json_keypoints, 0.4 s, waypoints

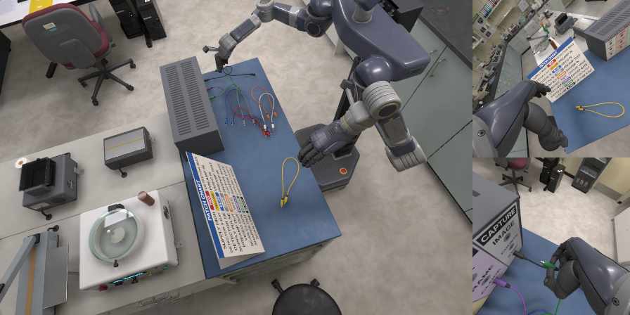R 565 -352 941, 25 21 -95, 1 -98 -21, 0, tips 18 35 106, 19 55 108, 6 45 63, -10 43 56, -22 42 51. L 377 432 1260, 0 0 -100, -100 0 0, 96, tips 15 12 123, 21 -106 124, 4 -106 125, -13 -107 122, -28 -104 102. Base. Camera 642 760 1994, -2 -47 -88, -95 27 -12
{"right": {"points": [535.0, -376.8, 1054.7, 565.3, -342.3, 943.4, 565.5, -361.8, 939.2], "thumb": [17.8, 35.2, 105.8], "index": [18.7, 55.4, 107.7], "middle": [6.4, 44.7, 62.7], "ring": [-9.9, 43.1, 55.8], "little": [-21.7, 41.9, 50.6]}, "left": {"points": [376.9, 432.0, 1380.5, 318.7, 431.9, 1260.6, 434.7, 431.9, 1260.4], "thumb": [15.0, 12.0, 123.1], "index": [21.1, -105.7, 124.2], "middle": [4.0, -106.2, 125.3], "ring": [-12.5, -106.9, 121.5], "little": [-28.1, -104.4, 102.2]}, "base": [0.0, 0.0, 0.000]}

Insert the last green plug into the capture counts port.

{"right": {"points": [562.9, -377.5, 1055.8, 591.6, -343.5, 943.9, 591.4, -363.1, 939.7], "thumb": [20.0, 52.6, 95.8], "index": [22.8, 38.4, 97.0], "middle": [6.4, 44.7, 62.6], "ring": [-10.3, 42.5, 56.0], "little": [-21.2, 41.5, 50.9]}, "left": {"points": [376.8, 432.4, 1380.5, 318.6, 432.0, 1260.6, 434.6, 432.0, 1260.4]}, "base": [0.0, 0.1, 0.000]}
